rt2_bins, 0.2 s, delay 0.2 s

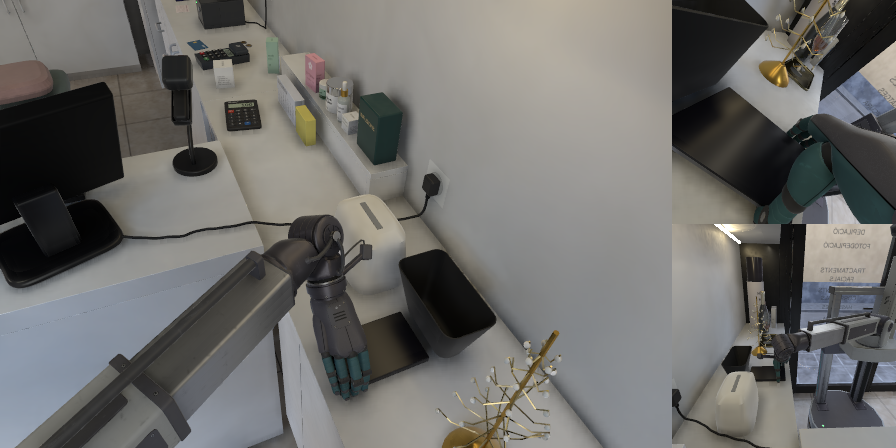R 295 -585 12, 1 0 -100, -100 -1 -1, 93, tips 15 -8 121, 21 106 116, 4 106 120, -12 108 118, -28 103 97. Camera -75 -385 727, 66 -30 -69, -39 -92 3

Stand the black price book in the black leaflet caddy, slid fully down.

0 128 131 135 128 136 139 24 127 129 128 127 127 129 128 128 128 128 129 128 128 127 129
